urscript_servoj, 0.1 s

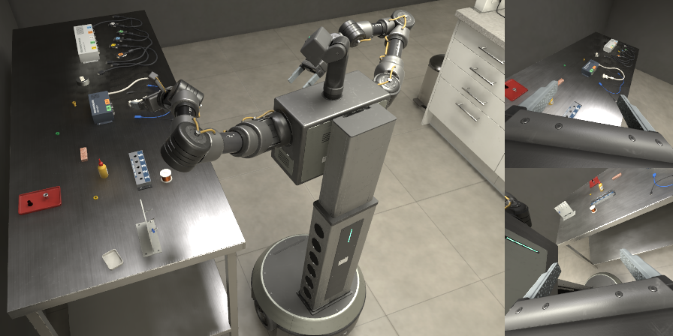R joints 107 52 -87 144 -31 14 -55, 326 -66 283, -10 84 -54, 95 -8 -30, 110. L joints 42 129 -22 144 -42 -17 -35, 395 516 373, 87 22 -44, 23 -97 -2, 110. Torso joints 702. Base. Camera -874 838 1291, 61 -36 -70, -49 -87 1
servoj([1.8695, 0.9100, -1.5118, 2.5098, -0.5452, 0.2510, -0.9546]) # right
rq_move(0) # right
servoj([0.7375, 2.2460, -0.3906, 2.5084, -0.7405, -0.2899, -0.6040]) # left
rq_move(0) # left
set_torso([0.702])
set_base([0.000, 0.000, 0.0000])

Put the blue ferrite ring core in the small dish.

servoj([1.8713, 0.9067, -1.5112, 2.5117, -0.5457, 0.2473, -0.9505]) # right
servoj([0.7461, 2.2451, -0.3980, 2.5072, -0.7404, -0.2869, -0.6089]) # left
set_base([0.054, 0.003, 0.1217])
